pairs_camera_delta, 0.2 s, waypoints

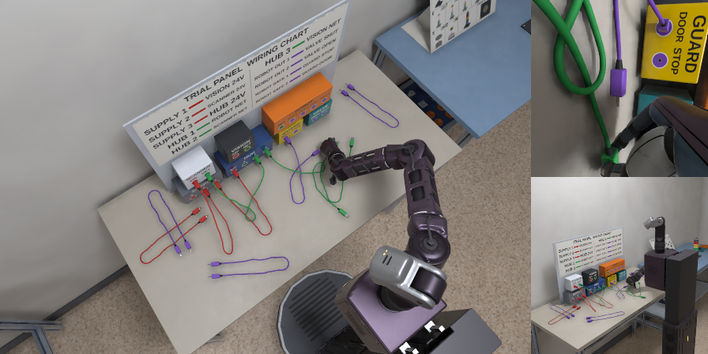R 269 -121 1463, 48 -27 83, -77 -58 25, 4, tips 12 26 104, 14 48 106, 5 37 55, -8 33 49, -18 34 44. Base. Camera 1322, -1 -38 -92

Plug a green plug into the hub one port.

position x=+0 y=-9 z=-20 rotation rx=-0.1 ry=-0.2 rz=-0.5 grip=-4 thumb thumb_x=+1 thumb_y=+12 thumb_z=-4 index index_x=+1 index_y=-11 index_z=-4 middle middle_x=+0 middle_y=+0 middle_z=-2 ring ring_x=-1 ring_y=+1 ring_z=-1 little little_x=+0 little_y=+1 little_z=-1 | base forward=+0 left=+0 turn_left=+0.0
